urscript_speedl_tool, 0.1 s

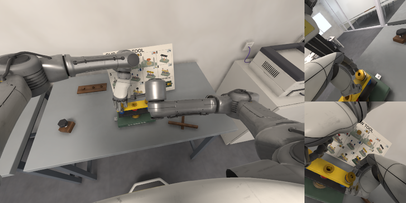R -12 561 426, -1 100 0, -6 0 100, 36, tips 14 24 134, 26 76 136, 7 77 135, -11 43 72. L -156 561 398, 0 100 0, 18 0 98, 36, tips 14 -25 134, 26 -77 135, 7 -77 135, -11 -43 72. Base. Camera 1553, 0 80 60, 100 0 0

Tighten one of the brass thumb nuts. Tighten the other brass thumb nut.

speedl(in_tool([0.033, 0.017, -0.003, 0.00, 0.02, -1.14]), a=5) # right
rq_move(167) # right
set_thumb([0.000, 0.000, 0.000]) # right
set_index([0.000, 0.000, 0.000]) # right
set_middle([0.000, 0.000, 0.000]) # right
set_ring([0.000, 0.000, 0.000]) # right
speedl(in_tool([0.055, 0.002, -0.005, -0.01, 0.02, -2.03]), a=5) # left
rq_move(167) # left
set_thumb([0.000, 0.000, 0.000]) # left
set_index([-0.010, 0.006, 0.001]) # left
set_middle([0.000, 0.000, 0.000]) # left
set_ring([0.000, 0.000, 0.000]) # left
set_base([0.000, 0.000, 0.00])
